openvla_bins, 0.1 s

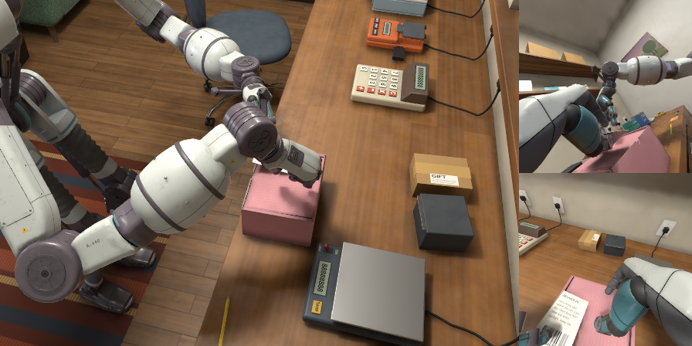R 75 3 1106, -10 30 95, 95 32 0, 33, tips 21 21 153, 21 94 154, 9 54 93. L 11 -84 1186, 21 96 -17, -17 21 96, 8, tips 22 -38 153, 24 -78 155, 9 -54 93. Base. Camera 1743, 0 -66 -75

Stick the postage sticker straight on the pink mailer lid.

128 127 128 128 128 128 71 128 128 128 128 128 128 128 128 128 130 131 125 128 128 128 17 128 128 128 128 128 128 128 128 128 128 128 128
